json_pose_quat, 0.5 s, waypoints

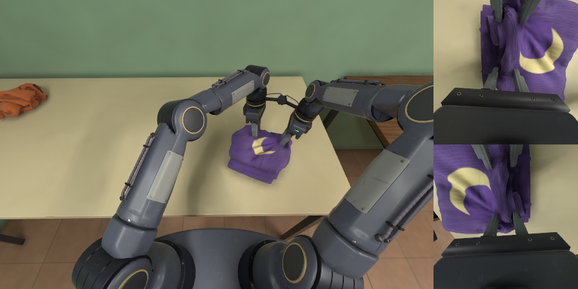R 496 -261 86, -2 23 -97, 91 -40 -12, 32. L 540 -160 85, -20 -14 -97, -91 40 13, 33. Base. Head 0 54. Camera 46 -2 680, 58 0 -81, 0 -100 0
{"right": {"position": [0.496, -0.261, 0.086], "rotation": [0.106, -0.835, -0.537, -0.054], "gripper": 0.032}, "left": {"position": [0.540, -0.160, 0.085], "rotation": [0.122, 0.549, -0.827, 0.005], "gripper": 0.033}, "base": [0.000, 0.000, 0.000], "head": [-0.002, 0.948]}

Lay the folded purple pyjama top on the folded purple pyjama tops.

{"right": {"position": [0.504, -0.264, 0.084], "rotation": [0.097, -0.835, -0.539, -0.062], "gripper": 0.046}, "left": {"position": [0.548, -0.165, 0.083], "rotation": [0.114, 0.549, -0.828, 0.014], "gripper": 0.045}}
